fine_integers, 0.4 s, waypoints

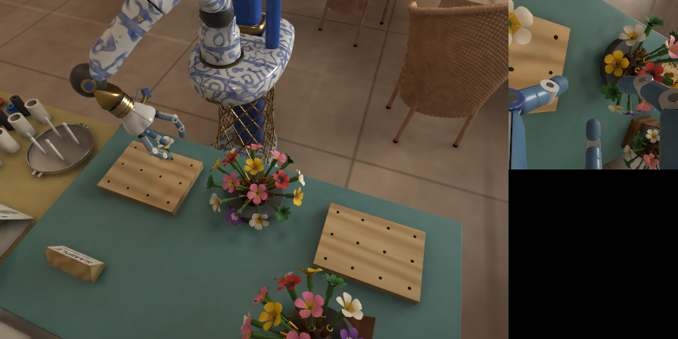R 508 48 200, -18 51 -84, 27 85 45, 61, tips 0 -39 147, 33 19 146, -33 19 147. Base. Camera 967 478 867, -55 -22 -81, -35 94 -1
50793,4848,20010,-3235,-27788,-7333,6123,0,-3887,14678,3320,1935,14627,-3335,1935,14666,0,0,0

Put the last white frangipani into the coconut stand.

47788,1104,20726,20,-30250,-3942,6094,0,-3856,14677,3335,1940,14626,-3355,1940,14666,-2,-2,1
